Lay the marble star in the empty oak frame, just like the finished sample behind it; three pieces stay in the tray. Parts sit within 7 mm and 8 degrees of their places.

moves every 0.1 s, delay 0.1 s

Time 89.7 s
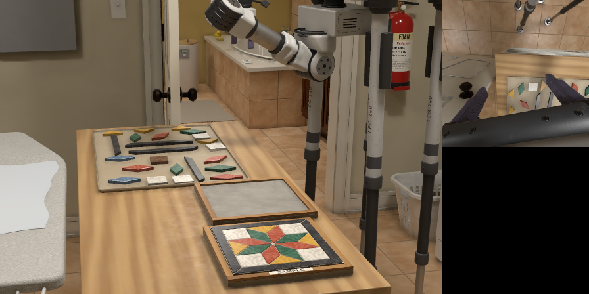C517 R519589846500600500545500411110e502551759

hold
hold
hold
hold
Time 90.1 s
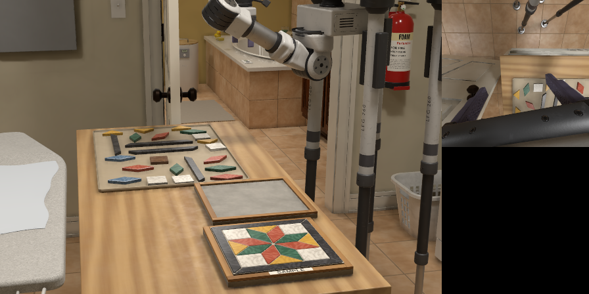C517 R520588847500600500544500410110e501551761

hold
hold
hold
R496503496500500500460
R491508491500501500460
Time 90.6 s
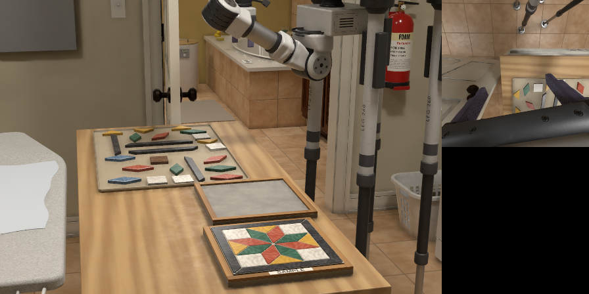C517 R519589847500600500544500410110e501552761

R484514484500502500460
R478518479500502500500
R472523473500502500460
R468527470500503500460
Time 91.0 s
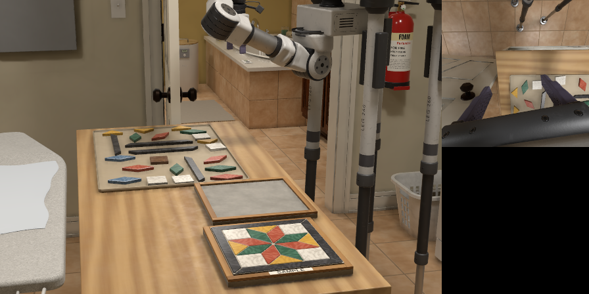C517 R513594841500600500542500409086e501558755

R466529468500504500460e512524465
R466528468500503500467e518515466
R467528468500503501500e520513467
R467529468500503501500e522507471
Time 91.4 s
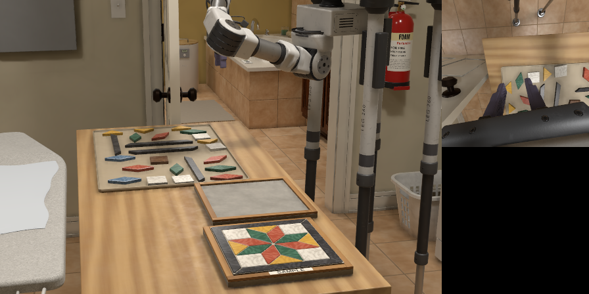C517 R497607826500600500537500407032e507569738

R466530468499503500500e519510474
R467529468499503500500e515516478
R467530469500503501500
R467530469500503501500
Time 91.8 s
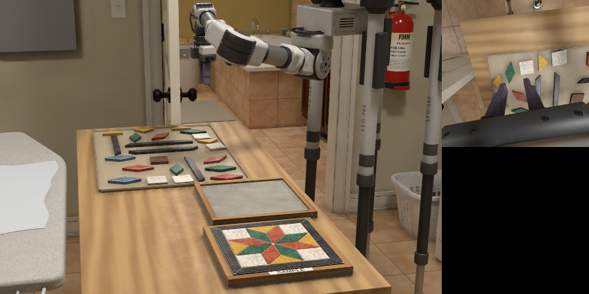C517 R484620813500600500533500406032e513576729

R467531469500503501500
R468531469500504500500
R468532469500504500500
R469533470500503500500
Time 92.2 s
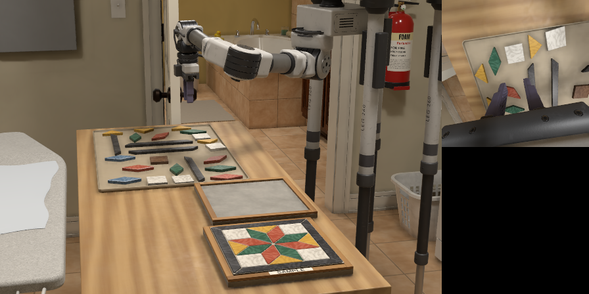C517 R470632801501600501528500404032e517585723

R469534471499503501500
R471534472499503501500
R475533477500503501500
R481529482
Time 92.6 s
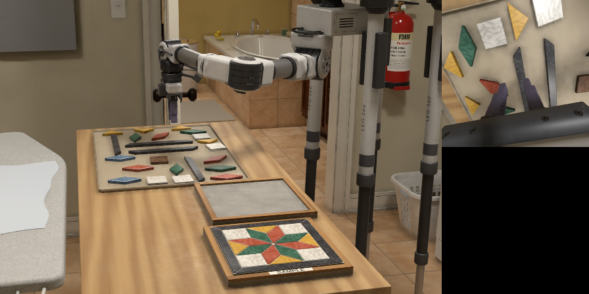C517 R459646790500600500524500403032e519593721

R488522489500501500500
R494513494
R498506499
R500502500
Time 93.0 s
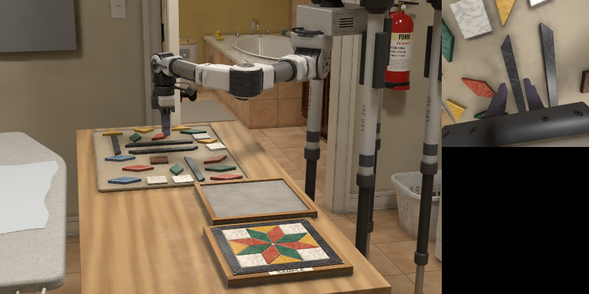C517 R455653787501600500523500403032e519596721

hold
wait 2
R496501500500501501500
R493504499
R490507499
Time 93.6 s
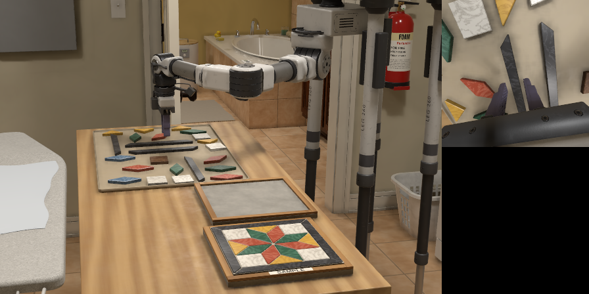C517 R455653787499600500522500403032e519596722

R489508499
R490509499
R491510499
R495510500
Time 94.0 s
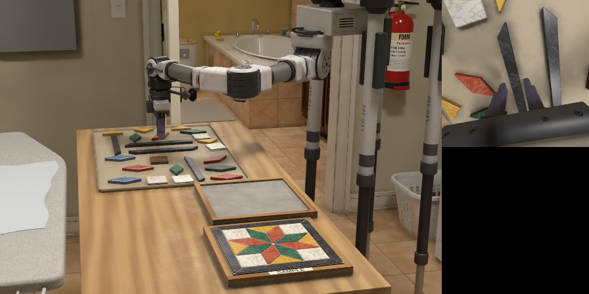C517 R451656786500600500522501403032e516598723

R498509500
R500507500
R500505500
hold
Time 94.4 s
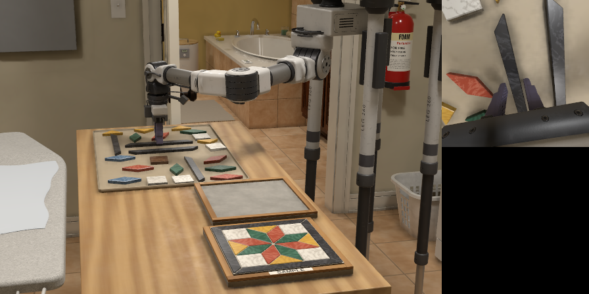C517 R450660786500600500522501403032e516599723

R500501500
R500500500500501500483
hold
hold
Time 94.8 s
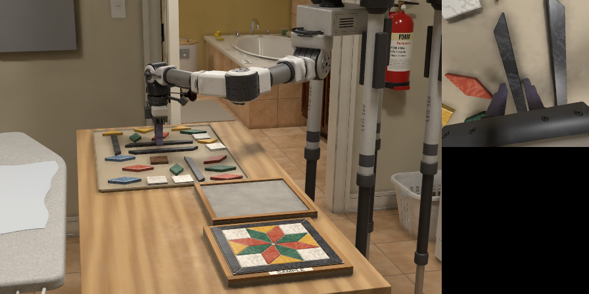C517 R450660786499600500522501402030e516599723

hold
hold
hold
R502494498500499500493
R505487494500498500504
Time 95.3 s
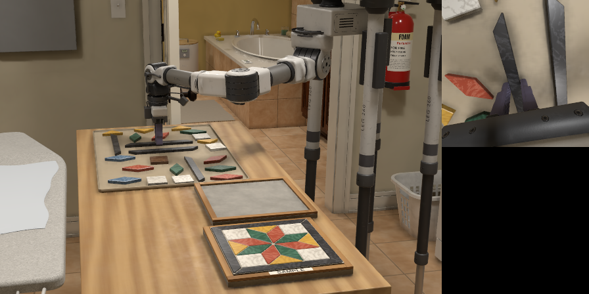C517 R450660786500600500522501402020e516599723

R511480485500495500500
R518478476500490500500
R527479466500486500500e534493477
R533482460500484499500
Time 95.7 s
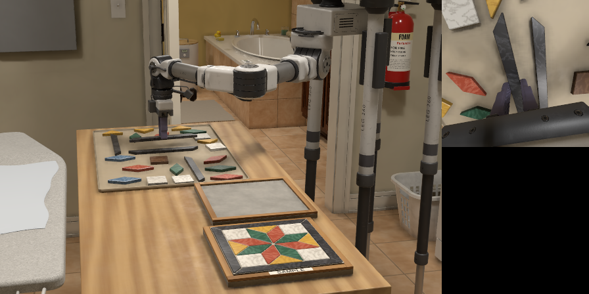C517 R457652777499600500534500406020e525595717

R535485456500483499500
R536488455500482499500
R536491455500482500500
R536492455500483500500
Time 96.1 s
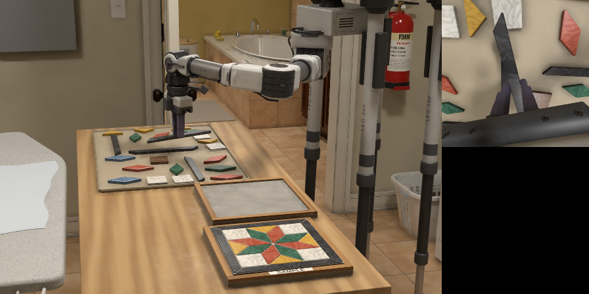C517 R471647759499600500556501417020e546593707

R536493455500483500500
R537494455500483499500e554500491
R537495454500483499500e555503494
R537496454500483499500
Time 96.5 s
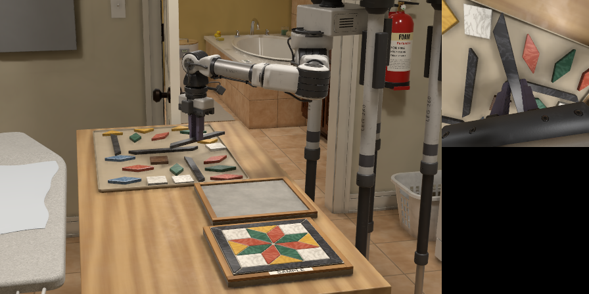C517 R486644741500600500574501433020e569593703

R536496454500482500500
R536497455499482500500
R536498454499483500500
R537498454500483500500
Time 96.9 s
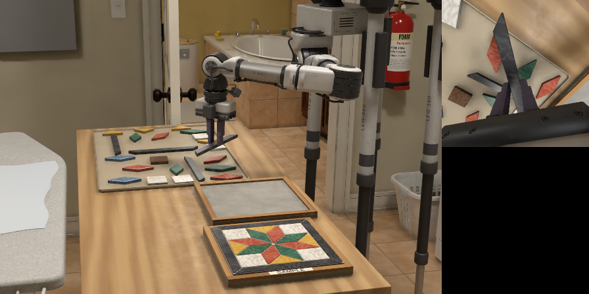C517 R499643725500600500587500450020e585593704

R537499454500483500500
R537499454500483499500
R536500454500483499500
R536500454500482500500e530502512
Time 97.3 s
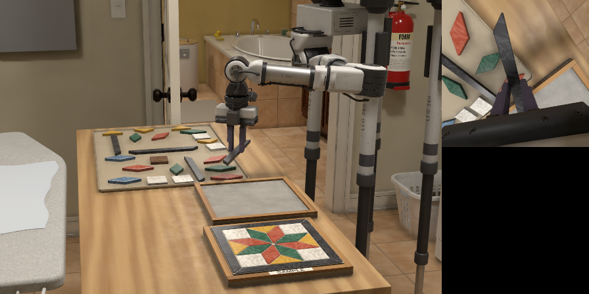C517 R514643706500600500596500472020e603593708

R537501454499482500500e528505512
R537501454499483500500
R537502455500483499500
R536504456500483499500
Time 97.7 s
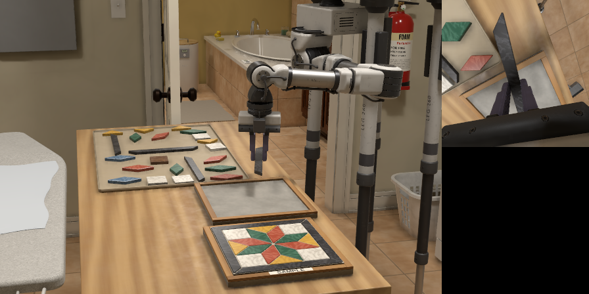C517 R531643685500600500600500500020e617594714

R532504460499485500500
R527505466499487500500
R518505478500491500500
R510505487500495500500
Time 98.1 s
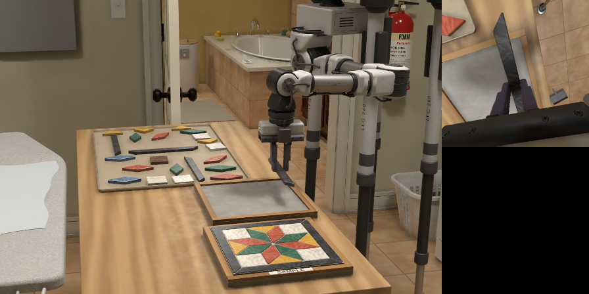C517 R542645671500600500598500518020e620595716

R504503495
hold
hold
hold
R503506496500499500500
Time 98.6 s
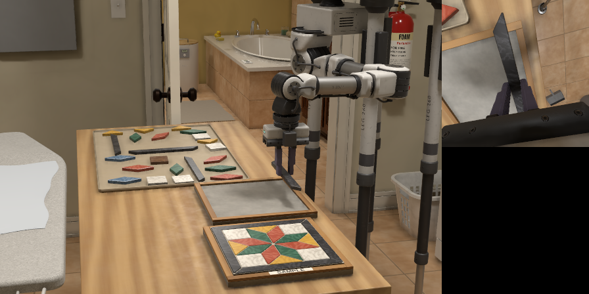C517 R543646670500600500598500520020e621595717

R507512492
R509516491500499499500
R508515492
R506514494
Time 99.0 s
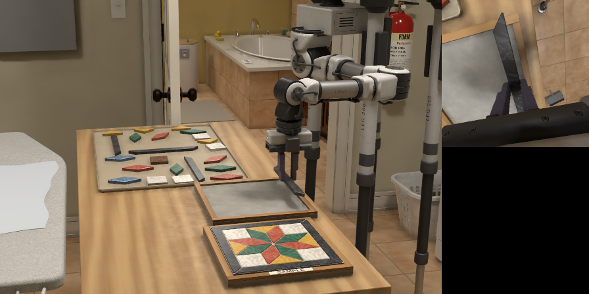C517 R545651667500600500598500521020e621597717

R505513495499499500500
R503512497
R501511499
R501508500
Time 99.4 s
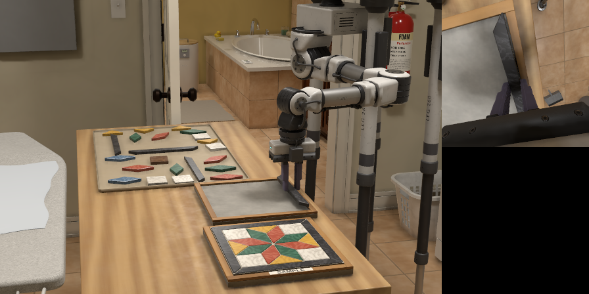C517 R547656665501600499598500522020e622600717

R501504500
hold
R501502500
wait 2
R501498500
R500493500
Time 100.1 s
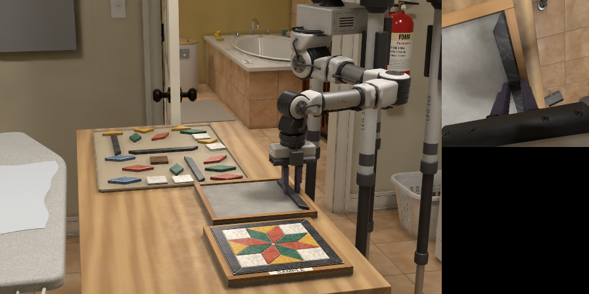C517 R547658665501600499598500522020e622600717

R499489500
R499489500
R500493500
hold
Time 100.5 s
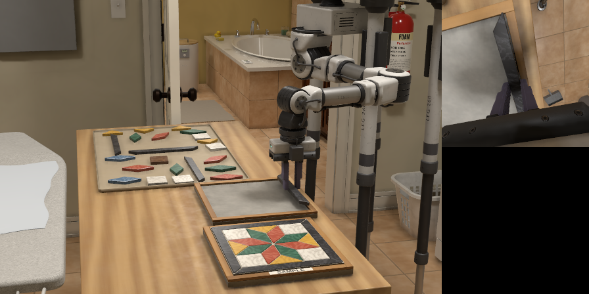C517 R547654665501600499598500522020e622598717

hold
hold
R500501500503501501500
R500502500505502501500
R500503500505502501500
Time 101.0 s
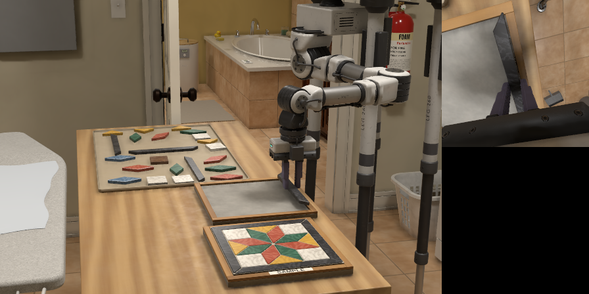C517 R547654665500600503598500520020e621599717

R499504500504501501500
R500507500
R500509500
R501508500
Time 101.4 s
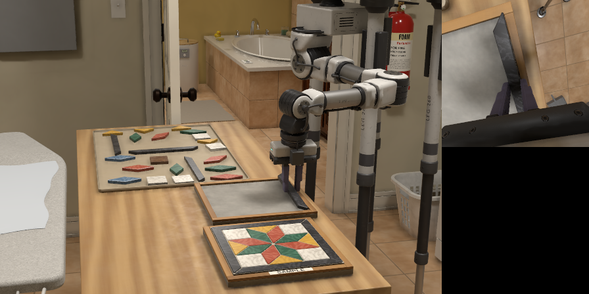C517 R547657665499600506598500519020e620600717

R501505500
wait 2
R501498500
R500493500500500500500
R500489500e499499499
